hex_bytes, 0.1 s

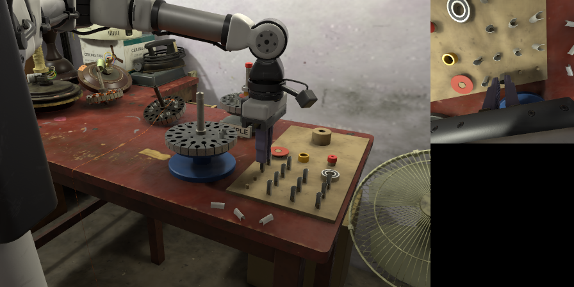R 93 307 631, 0 100 0, -49 0 -87, 10. Base. Camera 354, 0 41 91, 100 1 0

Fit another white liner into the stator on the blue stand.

7E57FD71A801800729EAB800800800
